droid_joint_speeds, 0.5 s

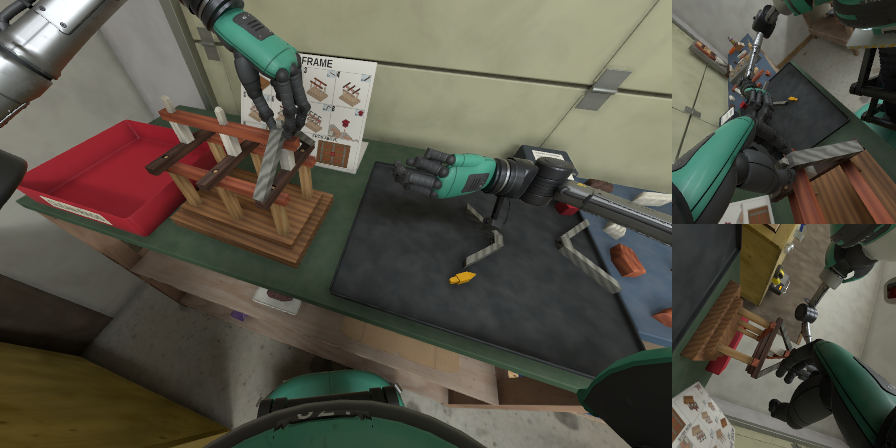R joints 29 79 -36 112 -7 48 -2, 476 -174 182, 77 63 -10, -62 78 13, 29, tips 15 25 125, 23 69 126, 6 69 126, -10 40 66, -21 39 59. L joints 95 28 -62 76 116 -98 -60, 491 52 263, 1 -2 -100, 43 90 -1, 15, tips 13 -34 126, 21 -64 127, 4 -65 127, -10 -40 67, -22 -39 59. Torso joints 241. Base. Camera 135 -7 447, 62 -6 -78, -9 -100 1

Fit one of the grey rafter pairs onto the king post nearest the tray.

[0.00, 0.00, 0.00, 0.00, 0.00, 0.00, 0.00, 0.70, 0.000, 0.000, 0.000, 0.000, 0.000, 0.000, 0.000, 0.000, 0.000, 0.000, 0.000, 0.000, 0.000, 0.000, 0.000, 0.00, 0.00, 0.00, 0.01, 0.00, 0.00, 0.00, 0.75, 0.001, 0.037, 0.006, -0.002, -0.021, 0.002, 0.000, -0.020, 0.002, 0.000, 0.000, 0.000, 0.000, 0.000, 0.000, 0.000, 0.000, 0.000, 0.000]
